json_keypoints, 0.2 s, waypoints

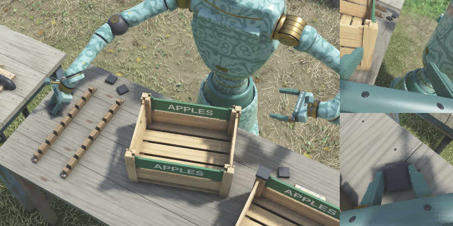R 674 -590 19, 50 -38 -78, -58 -81 2, 42. L 343 310 230, 4 -95 -31, -99 -8 11, 110. Base. Camera 1374 426 1553, -49 -29 -82, -48 88 -2
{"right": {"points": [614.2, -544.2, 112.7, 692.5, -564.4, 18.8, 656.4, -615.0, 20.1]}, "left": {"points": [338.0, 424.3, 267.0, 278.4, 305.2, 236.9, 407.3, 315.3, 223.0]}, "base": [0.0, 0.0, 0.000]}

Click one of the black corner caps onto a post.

{"right": {"points": [613.3, -543.9, 125.0, 689.4, -568.4, 31.8, 659.1, -610.8, 32.8]}, "left": {"points": [338.3, 424.4, 266.9, 278.4, 305.6, 236.8, 407.3, 315.2, 222.9]}, "base": [-0.1, 0.0, 0.000]}
